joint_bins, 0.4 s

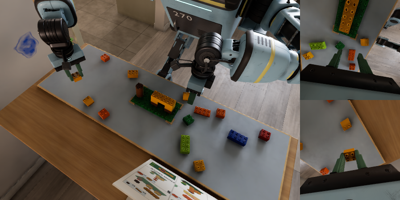R joints 133 42 -101 83 96 -85 -26, 604 -278 98, -1 0 -100, 92 -40 -1, 30. L joints 131 43 -92 119 93 -90 -8, 456 168 117, 1 0 -100, -99 -11 -1, 48. Torso joints 265. Base. Camera 877 240 660, -49 -29 -82, -53 85 1

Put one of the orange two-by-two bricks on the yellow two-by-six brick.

136 103 129 154 134 128 155 0 126 184 120 157 120 132 115 112 128 128 128 128
